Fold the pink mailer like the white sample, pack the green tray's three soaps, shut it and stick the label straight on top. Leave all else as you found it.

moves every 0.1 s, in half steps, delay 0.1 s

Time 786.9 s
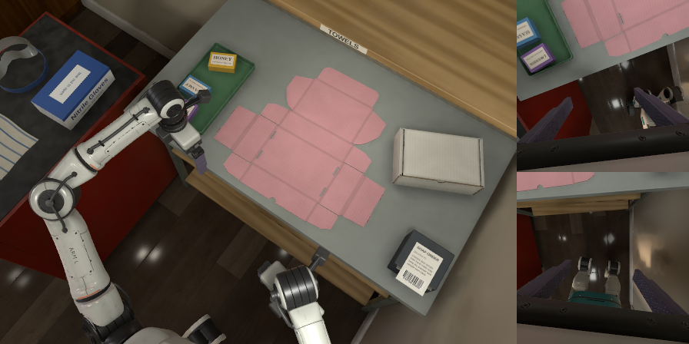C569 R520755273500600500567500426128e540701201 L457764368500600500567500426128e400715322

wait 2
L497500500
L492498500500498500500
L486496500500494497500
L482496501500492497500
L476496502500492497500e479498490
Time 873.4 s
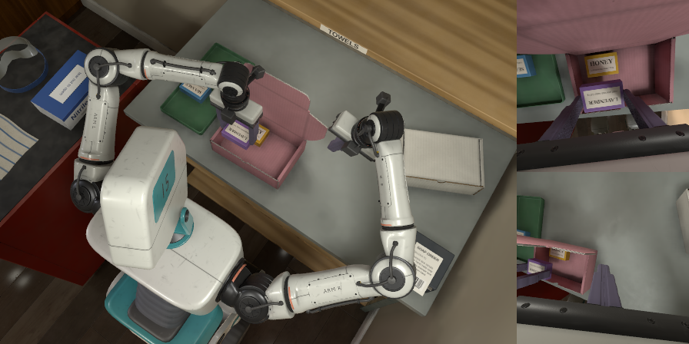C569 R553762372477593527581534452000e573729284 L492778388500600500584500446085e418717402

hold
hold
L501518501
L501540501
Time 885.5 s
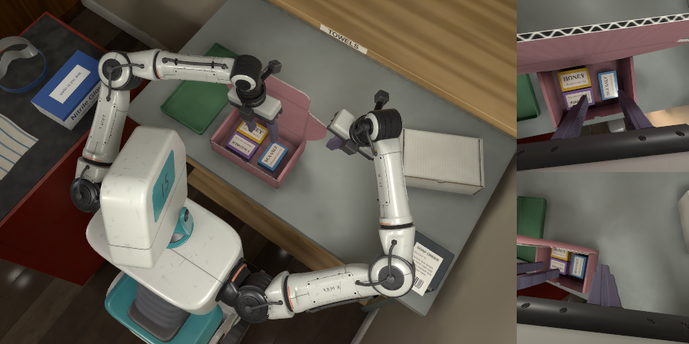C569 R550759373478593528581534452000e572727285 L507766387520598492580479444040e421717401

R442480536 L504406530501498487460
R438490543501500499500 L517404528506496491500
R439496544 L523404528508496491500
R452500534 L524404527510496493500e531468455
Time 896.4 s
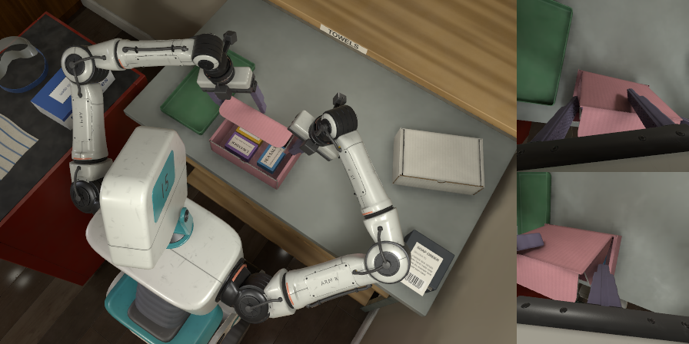C569 R527771371471594519579534449000e572727291 L495765399528596505594473480100e402716403

R491530486 L489532483507500496500e476498499
R491530489 L489534483e486502503
R494530494 L491538486497500503500
R497526497 L491538489494500506500
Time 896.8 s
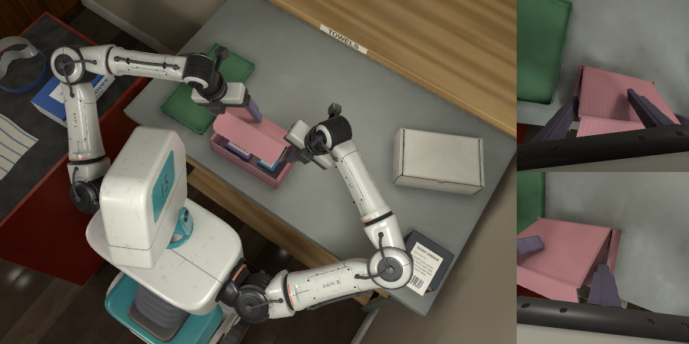C569 R525777369471594518579534449000e573730289 L492771396531595508594471480100e398716403

R499522499 L493534490492500509500
R500518500 L494528492489502509500
R500514500 L496524493490502507500
R501508499 L496518496494502506500
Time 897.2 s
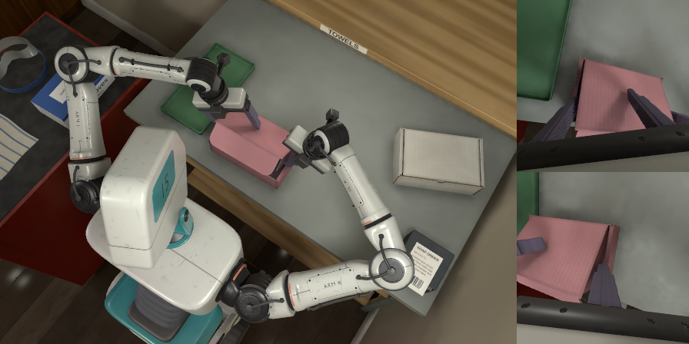C569 R525782368471594518579534449000e574731288 L491777394527596502595474482100e399719405

R504490482 L497512497497502506500
R501472459503500500500
R483464438511500500500e503498432
R462466428518500499500e502502418
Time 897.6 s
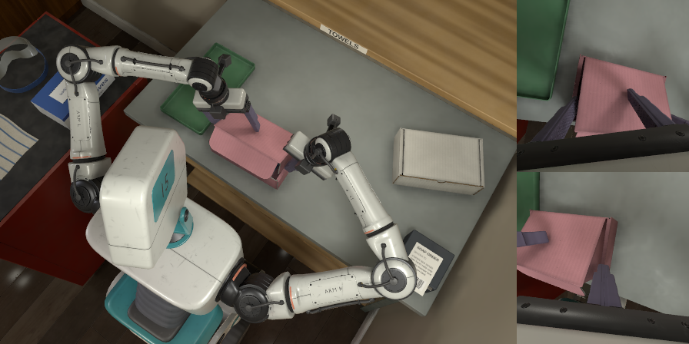C569 R524777360471593522579536450000e575732279 L491778394526596500595474481100e399720406

R443468430521498498500e500506424
R433470442523498500500e496504442
R422480485520498500500e491484489
R414488530514498500500e485456541
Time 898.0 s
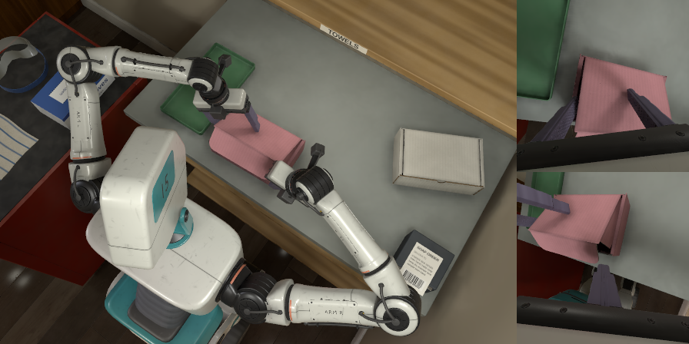C569 R510771349472589537580543457000e574731268 L491778394526597500595475481100e400720406

R413494557508498500500e475442574
R418498563507498501500e469446579
R435500554507498501500
R452498540507500501500
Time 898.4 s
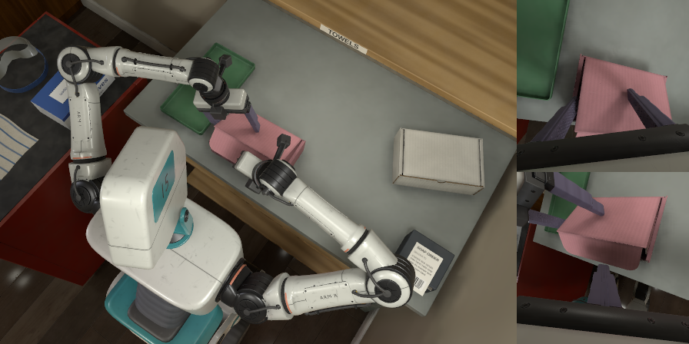C569 R493770361472587542581544461000e568719283 L491778394526597500595475481100e400720405

R475498523
hold
hold
hold
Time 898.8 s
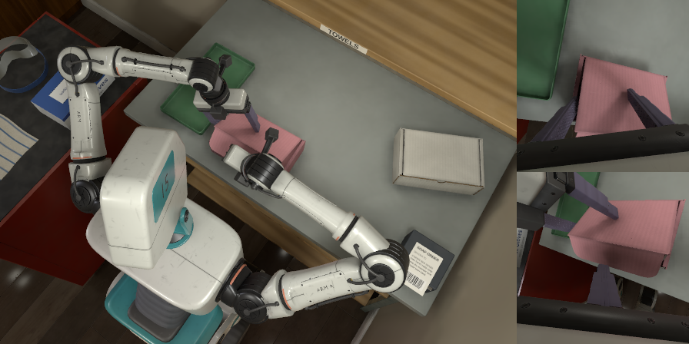C569 R490770363472586544580546462000e566718287 L491778394526597500595475481100e400720405

hold
hold
R501518504 L499504501501498501500
R506534508500498500500 L497506500
R510534513 L499506501500498503500
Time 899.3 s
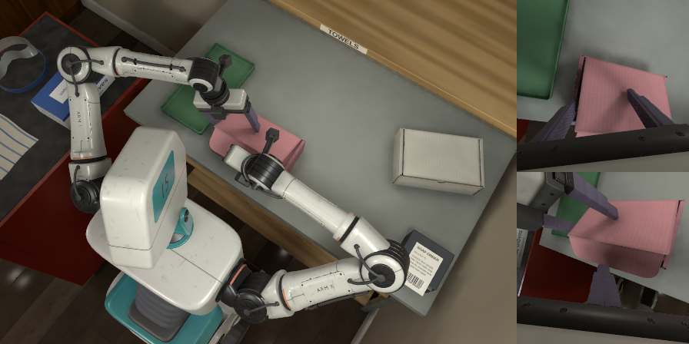C569 R490773364472586544580546462000e567719287 L491778394526597501595475481100e399720405

R511526517 L499504501
R513518518
R514514520
R513510521e501502507
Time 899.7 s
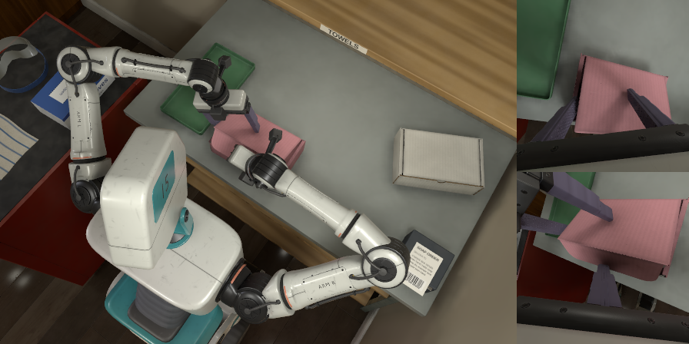C569 R492778367471586543581546462000e569722290 L491779393526597500595475482100e400720405

R513508518e499498507 L497504500499500504500
R507510513 L496508499496500510500
R503512506 L496510496494498514500
R499514499 L494512494494498517500
